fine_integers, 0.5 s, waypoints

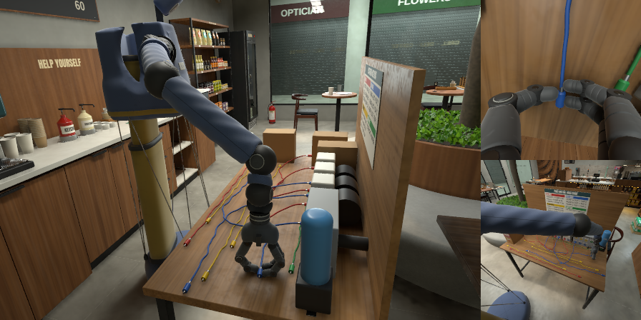R 545 -1006 2, -2 -6 -100, 99 -11 -1, 7, tips 0 -15 157, 15 12 159, -15 16 160. Base. Camera 543 -1743 637, -5 94 -34, 100 4 -5
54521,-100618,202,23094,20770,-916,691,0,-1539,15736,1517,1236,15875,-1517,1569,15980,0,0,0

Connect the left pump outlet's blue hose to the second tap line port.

54429,-100653,3064,23073,20775,-990,0,0,-634,15256,1517,569,15587,-1517,663,15571,14,-4,3
